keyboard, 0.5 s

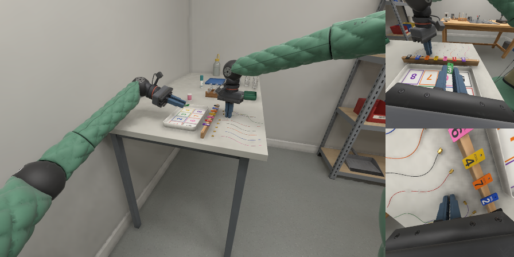R 175 331 768, 0 100 0, -81 0 58, 4. L -47 258 723, 91 30 -28, -34 18 -92, 14. Camera 343, 0 47 88, 100 0 0

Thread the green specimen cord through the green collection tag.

R> r14 L> x4
